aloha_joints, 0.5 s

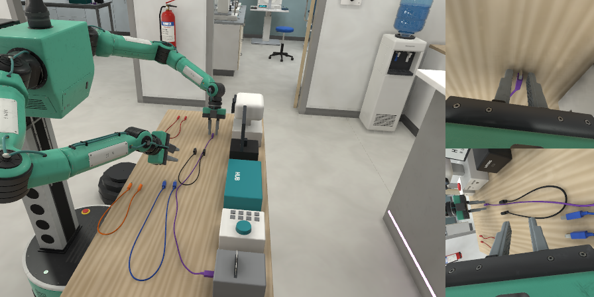R joints 64 60 -86 120 63 -30 76, 546 -142 947, 41 65 -64, -1 -70 -71, 29. L joints 71 45 -91 79 -82 62 -63, 650 250 838, -1 -35 -94, 100 -4 0, 23. Torso joints 685. Base. Camera 775 -1108 1573, -5 85 -52, 100 8 4
[1.236, 0.778, -1.590, 1.382, -1.440, 1.090, -1.096, 0.21, 1.108, 1.048, -1.496, 2.097, 1.100, -0.531, 1.325, 0.26, 0.685, 0.000, 0.000, 0.000]

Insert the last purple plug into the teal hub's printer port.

[1.234, 0.776, -1.590, 1.379, -1.440, 1.089, -1.097, 0.00, 1.109, 1.048, -1.496, 2.096, 1.103, -0.532, 1.324, 0.29, 0.685, 0.000, 0.000, 0.000]
